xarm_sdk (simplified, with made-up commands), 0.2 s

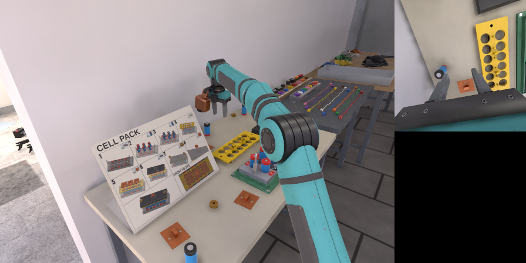R 620 -743 146, -3 -8 -100, -94 35 0, 52. Base. Camera 292 273 605, 36 -81 -46, -92 -39 -5
arm.set_servo_cartesian([620.0, -743.0, 145.6, 179.8, -4.9, -110.5])
arm.set_gripper_position(401)
base.move(0.0, 0.0, 0.0)

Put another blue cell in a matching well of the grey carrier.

arm.set_servo_cartesian([679.9, -756.3, 124.5, 179.8, -1.7, -110.2])
base.move(0.0, -0.1, 0.0)
